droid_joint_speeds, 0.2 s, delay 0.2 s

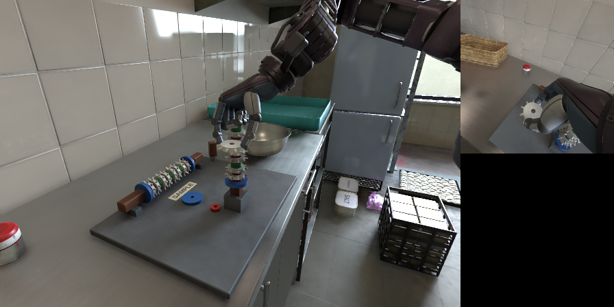R joints 112 32 -112 130 51 -57 124, 439 41 224, -1 46 -89, 100 2 0, 19, tips 13 17 104, 13 59 105, 5 37 53, -8 35 48, -18 34 44. Torso joints 763. Base. Camera 284 401 372, 37 -84 -40, -92 -40 -1

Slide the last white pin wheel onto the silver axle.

[0.37, 0.58, 0.00, -0.08, 0.69, 0.02, -0.75, 0.95, 0.000, 0.000, 0.000, 0.000, 0.000, 0.000, 0.000, 0.000, 0.000, 0.000, 0.000, 0.000, 0.000, 0.000, 0.000, 0.000, 0.000, 0.000, 0.00]
